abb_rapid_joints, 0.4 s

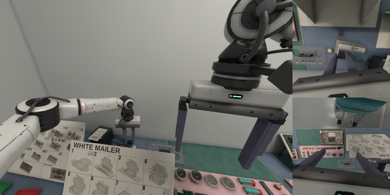R joints 129 24 -93 98 -53 97 -104, 367 -63 1179, 0 0 -100, 0 100 0, 128. L joints 96 36 -107 70 -81 79 -128, 571 259 915, 0 0 -100, -31 95 0, 32. Torso joints 383. Base. Camera 159 28 1390, 88 28 -38, 30 -95 0
T_ROB_R: MoveAbsJ [128.8,23.6,-93.4,98.1,-53.0,96.8,-104.2], vmax, fine, tool0;
T_ROB_R: g_MoveTo 128.0;
T_ROB_L: MoveAbsJ [95.9,35.5,-107.2,70.5,-80.7,78.6,-128.5], vmax, fine, tool0;
T_ROB_L: g_MoveTo 32.2;
Set_torso [383.3];
Set_base [0.0,0.0,0.0];

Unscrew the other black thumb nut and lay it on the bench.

T_ROB_L: MoveAbsJ [94.7,35.5,-105.2,70.2,-82.1,79.8,-160.8], vmax, fine, tool0;
T_ROB_L: g_MoveTo 0.2;
Set_base [-0.2,0.0,0.0];
